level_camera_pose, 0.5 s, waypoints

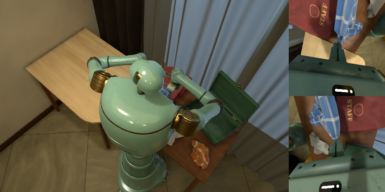R 199 1327 890, -10 99 13, 49 -7 87, 2. L 19 1330 989, 16 99 -2, -48 6 -88, 2. Base. Camera 1615, 1 84 54, 100 -2 0
R550832473490599513549493587002 L505832497516599498452506412002 B500500500

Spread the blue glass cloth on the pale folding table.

R550820473491599513549493587000 L505821497516599498452506412001
